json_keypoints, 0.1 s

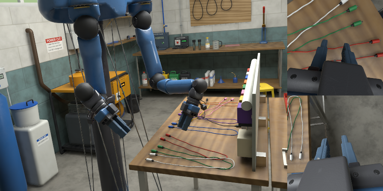R 392 -387 252, 65 20 -73, 30 -95 0, 28. L 418 15 124, -27 -42 -86, -85 53 0, 34. Base. Camera 1105 -1162 681, -59 76 -27, 80 59 -10
{"right": {"points": [314.5, -411.6, 339.9, 385.3, -364.3, 252.0, 399.7, -410.6, 252.0]}, "left": {"points": [450.0, 66.3, 227.9, 395.1, 29.5, 124.2, 440.5, 1.1, 124.0]}, "base": [0.0, 0.0, 0.000]}

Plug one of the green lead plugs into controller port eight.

{"right": {"points": [314.2, -411.6, 339.9, 385.1, -364.3, 252.0, 399.5, -410.5, 252.1]}, "left": {"points": [442.7, 25.2, 221.4, 379.8, 5.0, 117.7, 415.6, -34.9, 117.6]}, "base": [0.1, 0.0, 0.000]}
